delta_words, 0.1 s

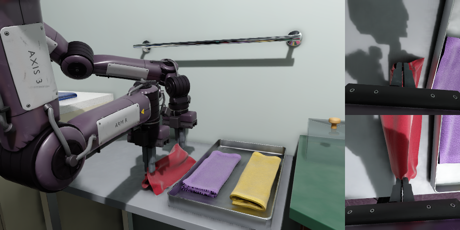R -77 316 661, -2 100 -3, 89 0 -46, 3. L 16 324 845, 2 100 4, 89 0 -46, 2. Base. Camera 1104, -1 25 97, 100 4 0

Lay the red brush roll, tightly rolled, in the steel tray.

R left 1 up 4 away 1 close 3 L left 3 up 7 away 1 tipaway 0 close 2 B500500500
